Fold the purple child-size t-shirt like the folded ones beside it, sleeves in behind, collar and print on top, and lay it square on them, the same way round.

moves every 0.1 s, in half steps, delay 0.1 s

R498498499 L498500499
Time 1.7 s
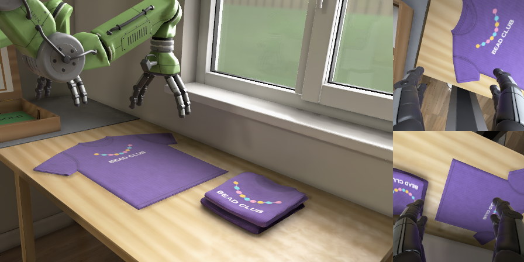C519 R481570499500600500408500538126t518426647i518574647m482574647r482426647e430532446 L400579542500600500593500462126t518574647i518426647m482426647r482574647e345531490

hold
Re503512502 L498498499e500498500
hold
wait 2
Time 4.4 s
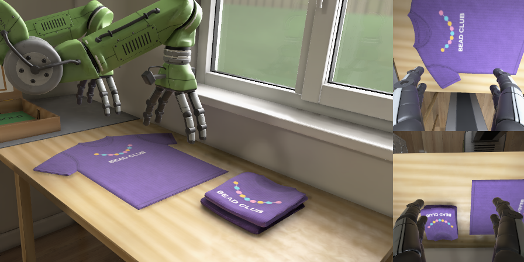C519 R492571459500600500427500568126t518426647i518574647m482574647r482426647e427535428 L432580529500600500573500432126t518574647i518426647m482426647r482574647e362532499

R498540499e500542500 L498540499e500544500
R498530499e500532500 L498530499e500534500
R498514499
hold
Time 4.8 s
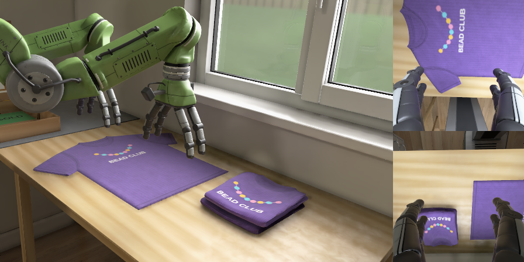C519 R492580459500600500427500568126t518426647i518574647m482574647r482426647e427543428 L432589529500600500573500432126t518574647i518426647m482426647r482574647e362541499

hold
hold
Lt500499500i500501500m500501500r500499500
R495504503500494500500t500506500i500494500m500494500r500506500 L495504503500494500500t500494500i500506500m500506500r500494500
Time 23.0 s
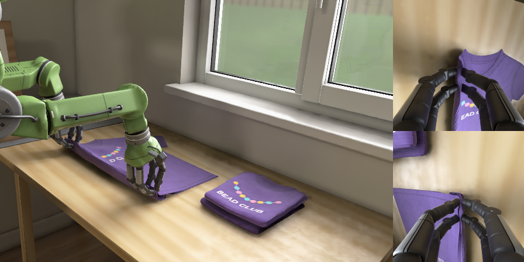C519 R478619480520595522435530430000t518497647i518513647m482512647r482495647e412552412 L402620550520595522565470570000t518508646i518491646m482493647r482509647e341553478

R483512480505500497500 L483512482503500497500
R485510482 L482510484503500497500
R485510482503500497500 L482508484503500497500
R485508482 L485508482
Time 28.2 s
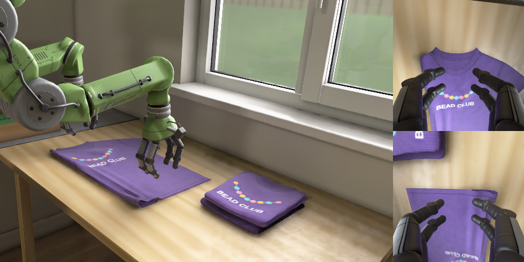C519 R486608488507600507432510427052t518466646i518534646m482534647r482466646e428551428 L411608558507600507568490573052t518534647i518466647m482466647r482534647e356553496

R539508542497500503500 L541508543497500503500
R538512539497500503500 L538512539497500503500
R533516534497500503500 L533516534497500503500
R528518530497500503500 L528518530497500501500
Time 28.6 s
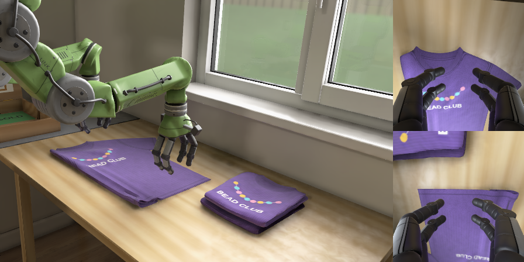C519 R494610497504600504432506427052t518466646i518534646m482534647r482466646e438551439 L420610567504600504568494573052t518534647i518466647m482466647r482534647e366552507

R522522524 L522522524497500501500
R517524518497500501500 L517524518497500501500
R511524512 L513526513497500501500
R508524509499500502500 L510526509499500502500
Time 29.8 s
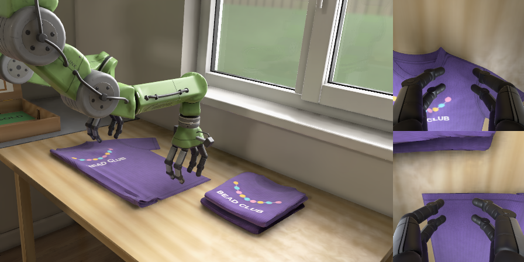C519 R501620504500600500432500427052t518466646i518534646m482534647r482466646e447550449 L427620574500600500568500573052t518534647i518466647m482466647r482534647e375551517

hold
L499498497
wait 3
R498502499 L498502499
R498506499 L498506499
R499510497 L498512499
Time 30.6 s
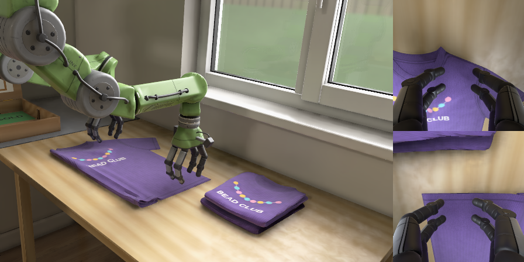C519 R501621504500600500432500427052t518466646i518534646m482534647r482466646e447550449 L427621574500600500568500573052t518534647i518466647m482466647r482534647e375551517

R499512497 L500514500
R499514497e505494504 L500514500
R498514499 L500512500
R498512499 L498512499
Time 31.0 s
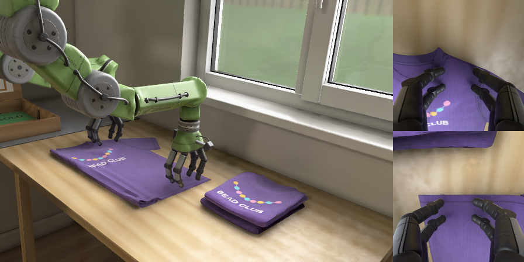C519 R501624504500600500432500427052t518466646i518534646m482534647r482466646e447550449 L427624574500600500568500573052t518534647i518466647m482466647r482534647e375552517

R498510499 L498510499
hold
R499502497
hold
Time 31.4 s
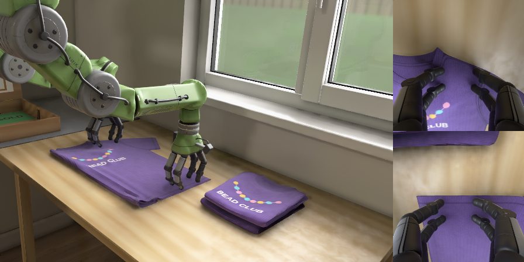C519 R501625504500600500432500427052t518466646i518534646m482534646r482466646e448550449 L427625575500600500568500573052t518534647i518466646m482466647r482534646e375551518

hold
R497502497t500503500i500498500m500498500r500502500 L497504497t500497500i500503500m500503500r500498500
R496502494t500505500i500495500m500495500r500505500 L493504496t500495500i500505500m500505500r500495500
R494502494 L492504493t500495500
R494502494t500505500i500496500m500495500r500505500 L492504493t500494500i500505500m500505500r500495500
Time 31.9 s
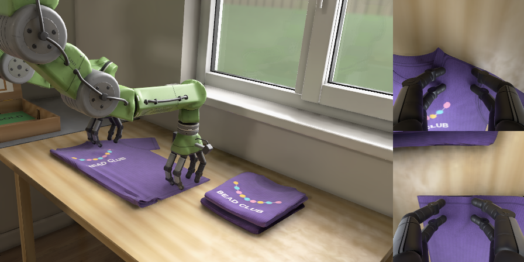C519 R500625503500600500432500427047t518469647i518532646m482531646r482468646e448550449 L426625574500600500568500573046t518530647i518468646m482468646r482532646e375551518

R494502494t500505500i500496500m500495500r500505500 L494504494t500494500i500505500m500505500r500495500
R494502494t500505500i500496500r500505500 L494504494t500494500i500505500m500505500r500495500
R494502494t500505500i500496500m500496500r500505500 L492504493t500494500m500505500r500495500
R494502492t500505500i500496500m500496500r500505500 L492504491t500494500i500504500m500504500r500495500
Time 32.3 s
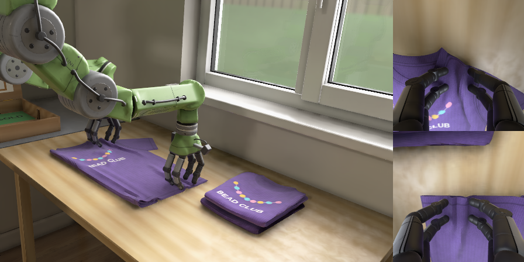C519 R500625503500600501432501427036t518475646i518527646m482527646r482474646e447550448 L426625573500600500568500573034t518524647i518474646m482473646r482526646e374552517

R494502492t500505500m500496500r500505500 L492504493t500494499i500504500m500504500r500495500
R494502494t500505500i500496500m500496500r500504500 L492504493t500494499i500504500m500504500r500496500
R494502494t500505500m500496500r500504500 L492504491t500495500i500504501m500504501r500496501
R492502491t500505500i500497501m500496500r500504500 L492504491t500496500i500504500m500504500r500496500
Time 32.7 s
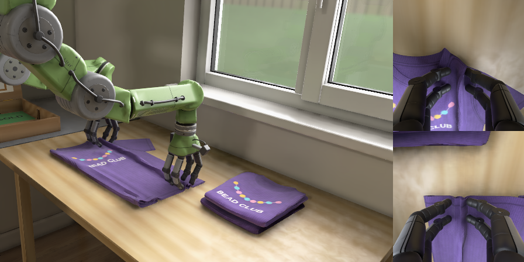C519 R499625502500600501432501427026t518481646i518523646m482522646r482479646e446551447 L424625572500600500568500573022t518516646i518479646m482478646r482521646e373552515

R492502491t500505500i500497501m500496500r500504500 L492504493t500496500i500504500m500504500r500495500
R494502492t500505500i500497500m500496500r500504500 L492504493t500495500i500504500m500504500r500495500
R494502494t500505500i500496500r500504500 L492504491m500504500r500496500
R494502494t500505500i500496500m500497500r500504500 L492504491t500496500i500503500r500496500
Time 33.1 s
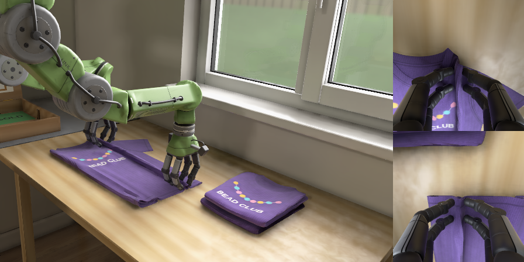C519 R498625500500600501432501427015t518487646i518518646m482517646r482483646e444551446 L424625571501600500568499573011t518511646i518484646m482483646r482516646e372553514

R492502493t500505500m500497501r500504500 L492504491t500495500i500503500m500504500r500496500
R492502491t500505500i500496500m500497500r500504500 Li500503501m500503501r500496500
Rt500505500m500496500r500504500 L494502494t500495500i500503501m500503501r500496500
Rt500505500i500496500m500496500r500504500 Lt500495500i500504501m500504501r500496501
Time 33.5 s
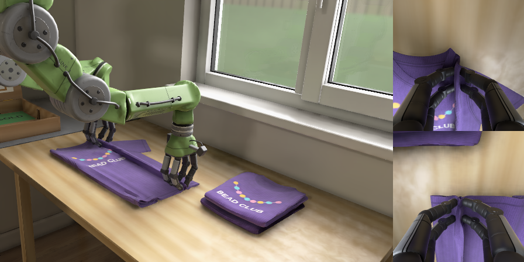C519 R497625499500600501432501427006t518493647i518514646m482513646r482487646e443551445 L423625570500600501568499573004t518507647i518487646m482488646r482511646e371553513

Rt500505500i500496500r500505500 L497504497t500494499i500505500m500505500r500496500
Rt500502500i500495500m500495500r500505500 Lt500499499i500506500m500505500r500495500
Rt500500499i500494500m500495500r500506500 Li500502499m500506499r500494499
Ri500493499m500494499r500506499 Lm500507499r500494499
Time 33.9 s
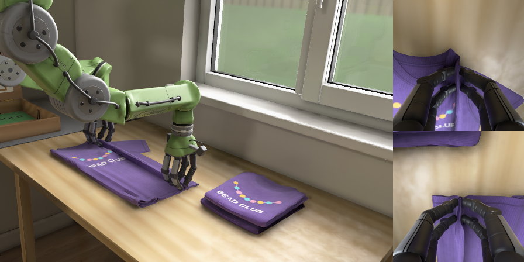C519 R497625499501600501432501427003t518494648i518514647m482511647r482491647e443551444 L423625570500600501568499573003t518507648i518488648m482490647r482509647e371553513

Rt500501499i500498499m500493499r500507499 Lt500497499i500504499m500503499r500497499
Rm500493499r500507499 Lt500487494i500519492m500518491r500482491
Rt500505498i500492497m500492497r500508497 Lt500476486i500534481m500533479r500467479
R497496495t500517491i500474487m500475486r500524486 L493496496t500468478i500543468m500543467r500457467
R492486491t500527483i500461475m500462473r500538473 L490486493i500543469m500542468
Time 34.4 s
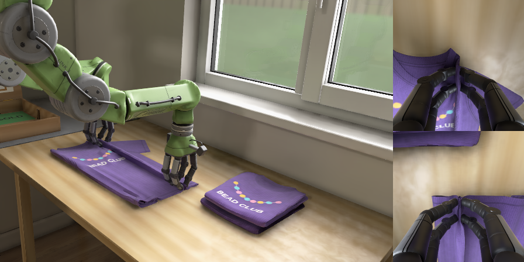C519 R497625499500600501432501427002t518493647i518512647m482510648r482492648e443551444 L423625570500600500568500573001t518506647i518489647m482492647r482508647e371553513

R491476489t500531479i500457469m500457467r500543466 L487478489t500469479r500458468
R490472486 L485472487
R487470483r500542467 L485470482
R485470482 L485470482
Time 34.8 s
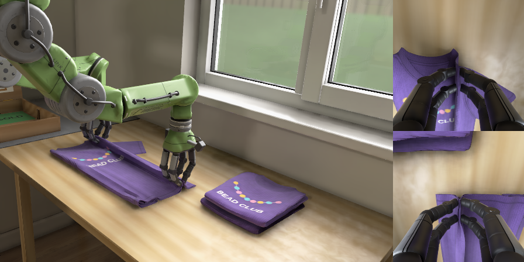C519 R495620497500600501432501427001t518494646i518511647m482509647r482493647e441551442 L420620568500600500568499573001t518506647i518489647m482492647r482508647e369553511

R483470482 L485470482
R483470482 L481470481
R481470479 L480470479
R478470476 L478470476
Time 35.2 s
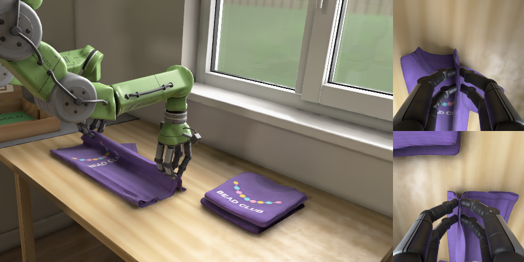C519 R491614494500600501432501427001t518494646i518511647m482509647r482493647e438550439 L417614564500600500568499573001t518506647i518489647m482492647r482508647e365552507

R476468476 L478470476
R477468474 L477468474
R477468474 L475468473
R477468474 L474468475
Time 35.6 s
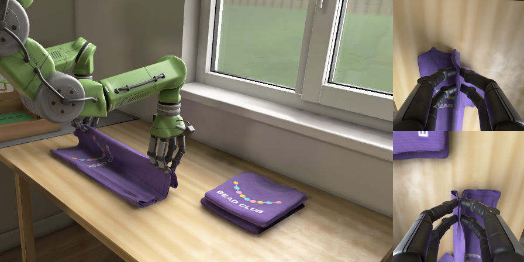C519 R487607488500600501432501427001t518494646i518511647m482509647r482493647e433549434 L412607559500600501568499573001t518506647i518489647m482492647r482508647e361552502

R474468475 L476468476
R475468473 L476468476
R477468474 L477468474
R477468474 L477466474
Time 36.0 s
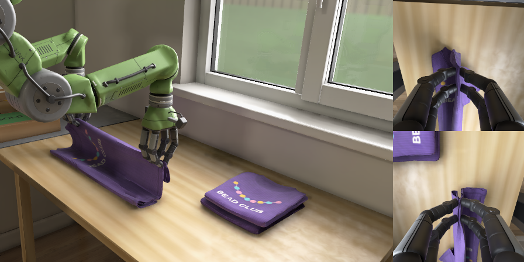C519 R482601483501600501432501427001t518494646i518511647m482509647r482493647e428547429 L407601554500600501568499573001t518506647i518489647m482492647r482508647e357550497

R476468476 L476466476
R476468476 L476468476
R476468476 L476470476
R478470476 L478472476
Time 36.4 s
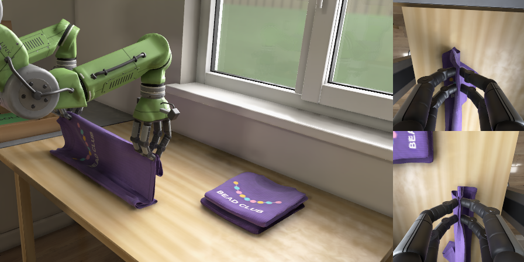C519 R477594478500600501432501427001t518494646i518511647m482509647r482493647e424545425 L403594549500600501568499573001t518506647i518489647m482492647r482508647e353548493

R478472476 L478472476
R478474476 L478472476
R480474477 L478474476
R480476477 L480476479
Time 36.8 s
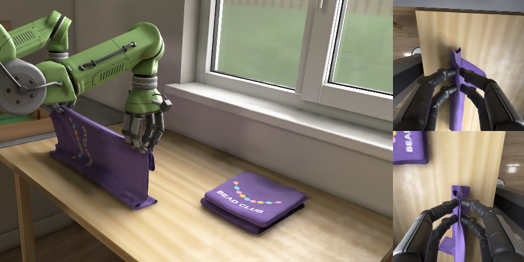C519 R473588474500600501432501427001t518494646i518511647m482509647r482493647e420542421 L398588544500600500568499573001t518506647i518489647m482492647r482508647e349545488

R481478479 L481478479
R481480481 L483480480
R485482482 L485482482
R486484485 L486484485
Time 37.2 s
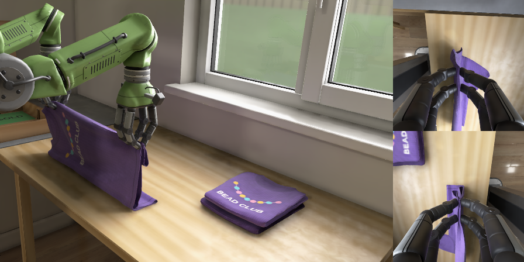C519 R469584469500600501432501427001t518494646i518511647m482509647r482493647e416539417 L394584540500600500568499573001t518506647i518489647m482492647r482508647e346542485

R490490491 L490490491
L495496496
hold
hold
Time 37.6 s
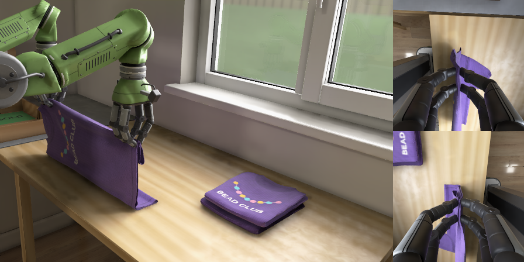C519 R467582468500600501432501427001t518494646i518511647m482509647r482493647e414538415 L393582538500600500568499573001t518506647i518489647m482492647r482508647e344540483

hold
R501498498
hold
hold
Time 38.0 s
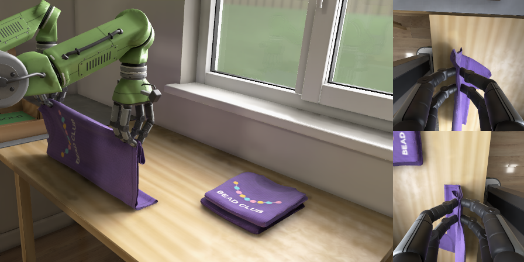C519 R468582468500600500432500427001t518494646i518511647m482509647r482493647e414538415 L393582539500600500568500573001t518506647i518489647m482492647r482508647e344540483

hold
hold
hold
hold
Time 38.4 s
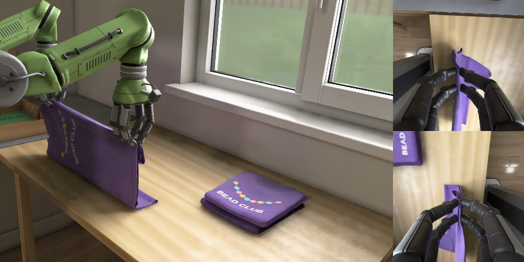C519 R468582468500600500432500427001t518494646i518511647m482509647r482493647e414538415 L393582539500600500568500573001t518506647i518489647m482492647r482508647e344540483

hold
hold
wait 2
R501508503 L501508503
R503514505 L504514506
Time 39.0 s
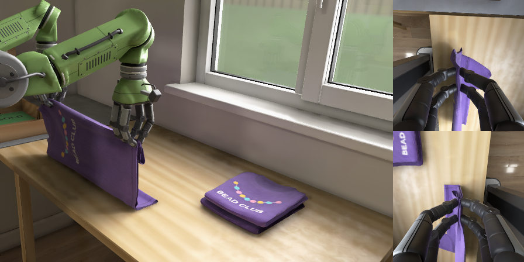C519 R468582468500600500432501427001t518494646i518511647m482509647r482493647e414538415 L393582539500600500568500573001t518506647i518489647m482492647r482508647e344540483

R506518506 L506518506
R508516509 L508518509
R510516509 L508518509
R511516512 L509516511
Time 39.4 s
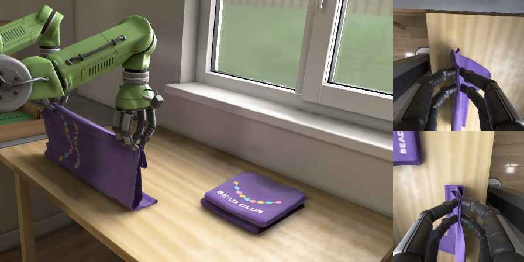C519 R469586469500600500432500427001t518494646i518511647m482509647r482493647e415540416 L394586540500600500568500573001t518506647i518489647m482492647r482508647e345542484

R513518513 L513516513
R512516514 L514516515
R514516515 L514516515
R516518516 L513518517
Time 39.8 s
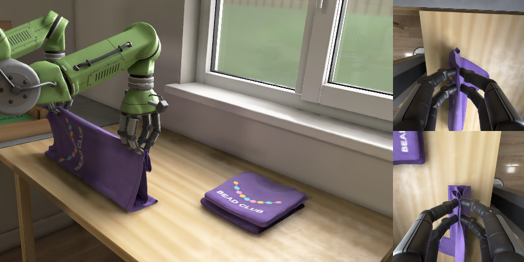C519 R472589472500600500432500427001t518494646i518511647m482509647r482493647e418542419 L397590543500600500568500573001t518506647i518489647m482492647r482508647e347545486

R515516518 L515518518
R515518518 L515518518
R516520516500500500500 L516520516500500500500
R516520516497500501500 L514520515497500501500
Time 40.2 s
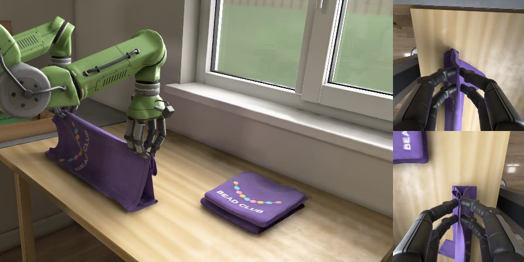C519 R475593476500600500432500427001t518494646i518511647m482509647r482493647e421544422 L400594547500600500568500573001t518506647i518489647m482492647r482508647e350547490

R514522515497500503500 L514522515497500503500
R514524515494500504500 L513522517496500505500
R516524516494500504500 L513524517494500504500
R516524516494500504500 L515524518494500504500
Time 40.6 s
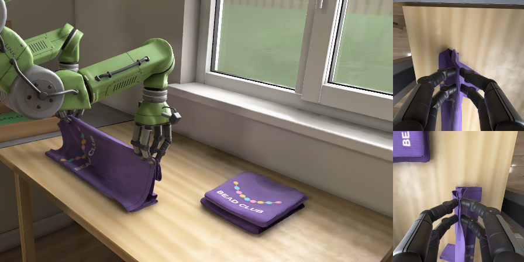C519 R478598479497600497432496427001t518494646i518511647m482509647r482493647e426546426 L403598550497600497568504573001t518506647i518489647m482492647r482508647e354548494

R514524515494500504500 L516524516494500504500
R514522515494500504500 L514524515494500504500
R514522515496500505500 L514524515494500504500
R514524515496500505500 L514524515496500505500
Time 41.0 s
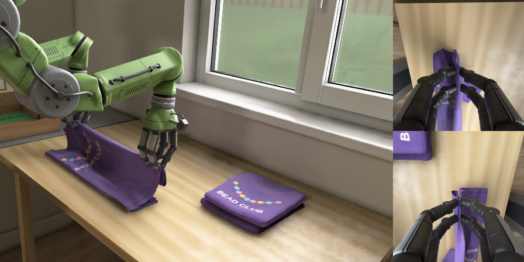C519 R482604483493599492432490427001t518494646i518511647m482509647r482493647e431546432 L407604554493599492568510573001t518506647i518489647m482492647r482508647e359549500

R516524516494500504500 L514522515496500505500
R515524518494500504500 L513522517494500504500
R515522518494500504500m500457468 L515522518494500504500
R513522517494500504500 L515524518494500504500
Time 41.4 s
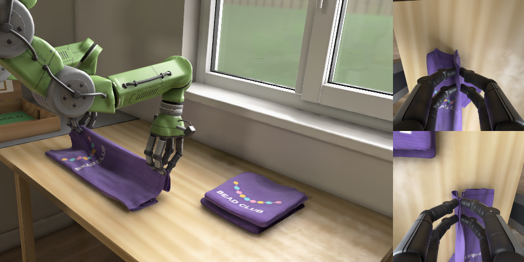C519 R485609486489599488433484428000t518495646i518511647m482509647r482493647e437547438 L410609557489599488567516572001t518506647i518489647m482492647r482508647e365549506

R514522515494500504500 L516522516494500504500
R514522515496500505500 L514522515494500504500
R514520515496500505500 L514520515496500505500
R514520515494500504500 L514520515496500505500
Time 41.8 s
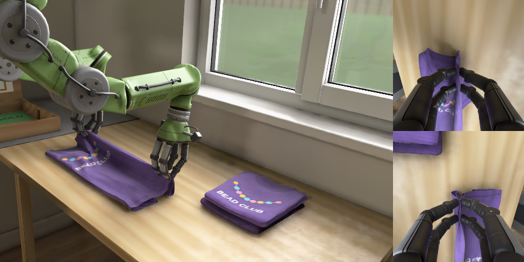C519 R488614490485598484434478428000t518495646i518511647m482509647r482493647e443547444 L413614561485598484566522571001t518506647i518489647m482492647r482508647e370549512

R516518516494500504500 L514518515496500505500
R516516516497500503500 L514518515494500504500
R514516515497500503500 L514516515495500503500
R512514514497500503500 L512514514497500503500
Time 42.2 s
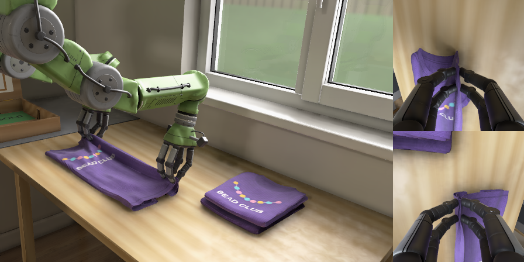C519 R491618493482596481434473429000t518495646i518511647m482509647r482493647e449546450 L417618564482596480565527571001t518506647i518489647m482492647r482508647e376548519

R514512515497500503500 L512512514497500503500
R515512513497500503500 L512510514497500503500
R513510513495500503500 L512510514497500503500
R513510513495500503500 L512510514497500503500
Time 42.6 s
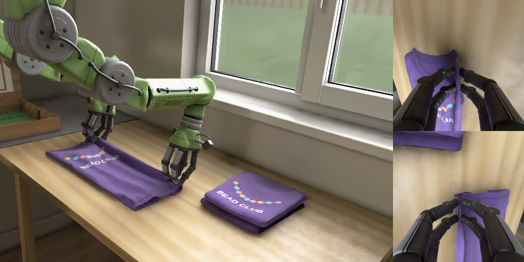C519 R494621496479595478435469430000t518495646i518511647m482509647r482493647e454545456 L419621567479595477565531570001t518506647i518489647m482492647r482508647e381546524

R511508512497500503500 L513508513497500503500
R509506511 L509506511497500503500
R504502506499500502500 L504504506
hold
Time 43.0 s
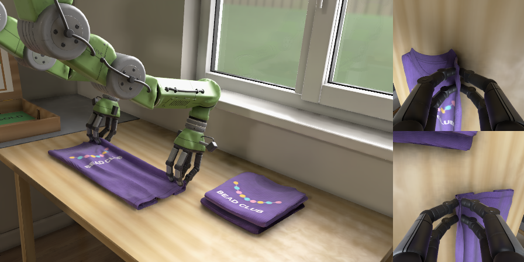C519 R497623499477594475436466431000t518495646i518511647m482509647r482493647e459542461 L422623570476594475564535569001t518506647i518489647m482492647r482508647e386544530

hold
R499498497 L499496497
hold
hold
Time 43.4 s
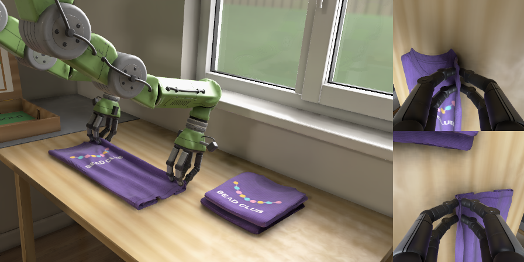C519 R497623499477594475436466431000t518495646i518511647m482509647r482493647e460542461 L422623570477594475564534569001t518506647i518489647m482492647r482508647e387543530

R502500501 L501500503
R505500504 L503498503
R504500506 L504498506
R504498506 L503498505
